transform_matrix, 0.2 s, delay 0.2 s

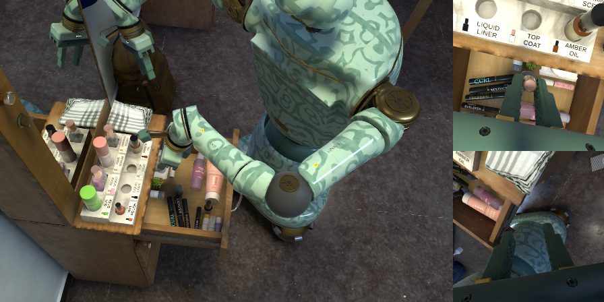R 408 -346 256, 1 41 -91, -7 -91 -41, 36. L 535 -105 194, 24 -25 -94, -73 -69 0, 16. Base. Camera 801 358 1133, -39 -35 -85, -75 65 8
right matrix: 0.997 -0.071 0.006 0.408 -0.067 -0.910 0.409 -0.346 -0.023 -0.408 -0.913 0.256; gripper: 0.036
left matrix: 0.642 -0.728 0.241 0.535 -0.684 -0.685 -0.251 -0.105 0.348 -0.004 -0.938 0.194; gripper: 0.016
base: 0.000 0.000 0.000

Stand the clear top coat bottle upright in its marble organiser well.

right matrix: 0.997 -0.071 0.006 0.408 -0.068 -0.910 0.409 -0.346 -0.023 -0.408 -0.913 0.256
left matrix: 0.642 -0.728 0.241 0.591 -0.683 -0.686 -0.251 -0.151 0.348 -0.004 -0.937 0.222; gripper: 0.010
